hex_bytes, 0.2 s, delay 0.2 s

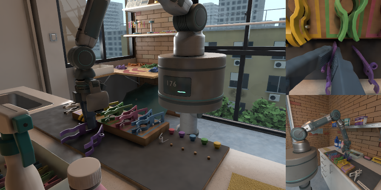R -201 305 656, 3 100 1, 57 -1 -82, 4. Base. Camera 347, -1 28 96, 100 3 0

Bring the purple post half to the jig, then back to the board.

7FF805801800800800C92800800800
